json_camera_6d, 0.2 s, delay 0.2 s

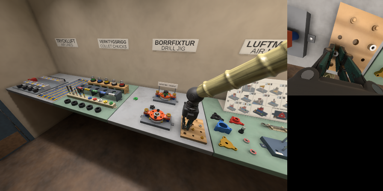R 275 195 642, 0 86 51, 94 18 -30, 15. Base. Head -2 31. Camera 536, 0 -86 -51
{"arm": {"position": [0.275, 0.195, 0.642], "rotation": [0.346, -0.477, 0.808, 0.938, 0.177, -0.298], "gripper": 0.015}, "base": [0.000, 0.000, 0.000], "head": [-0.042, 0.538]}

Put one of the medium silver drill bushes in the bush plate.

{"arm": {"position": [0.254, 0.140, 0.618], "rotation": [0.285, -0.491, 0.823, 0.958, 0.140, -0.248], "gripper": 0.008}, "base": [0.000, 0.000, 0.000], "head": [-0.040, 0.538]}
